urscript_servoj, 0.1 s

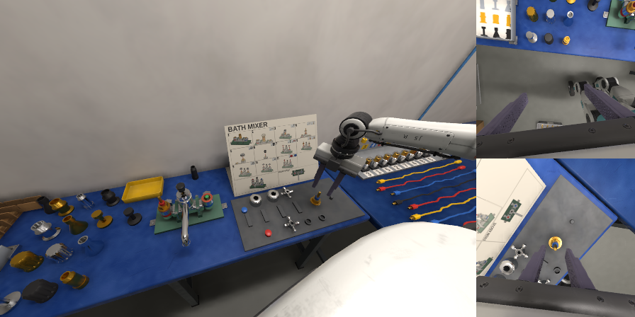R joints 69 98 -81 111 -91 78 -92, 318 -505 106, 0 0 -100, -97 -26 0, 44. L joints 111 80 -81 122 -70 113 -134, 320 360 312, 0 0 -100, 0 -100 0, 128. Torso joints 371. Base. Head -30 40. Camera 144 -42 569, 66 -38 -64, -50 -87 0
servoj([1.2037, 1.7148, -1.4114, 1.9341, -1.5966, 1.3620, -1.6072]) # right
rq_move(167) # right
servoj([1.9439, 1.3968, -1.4086, 2.1218, -1.2172, 1.9784, -2.3355]) # left
rq_move(0) # left
set_torso([0.371])
set_base([0.000, 0.000, 0.0000])
set_head([-0.5212, 0.6991])

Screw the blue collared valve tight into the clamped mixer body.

servoj([1.1900, 1.7070, -1.4236, 1.9298, -1.6061, 1.3376, -1.6019]) # right
servoj([1.9438, 1.3959, -1.4087, 2.1212, -1.2172, 1.9785, -2.3350]) # left
set_head([-0.5187, 0.6985])
